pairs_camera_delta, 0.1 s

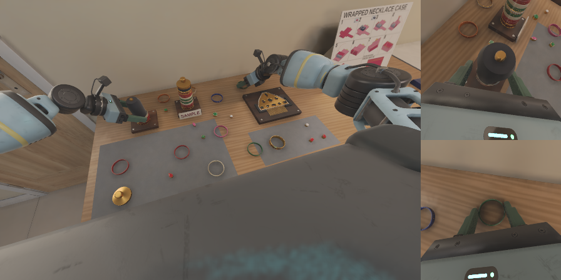R 174 -302 741, -42 -2 91, 75 -57 34, 58. L -289 -110 569, 57 2 82, 59 68 -42, 78. Base. Camera 1329, 0 -53 -85

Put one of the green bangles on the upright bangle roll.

R: position x=-3 y=-6 z=-14 grip=-6 | L: position x=-10 y=+1 z=-11 rotation rx=+0.0 ry=-0.1 rz=+0.0 | base forward=+0 left=+0 turn_left=+0.0
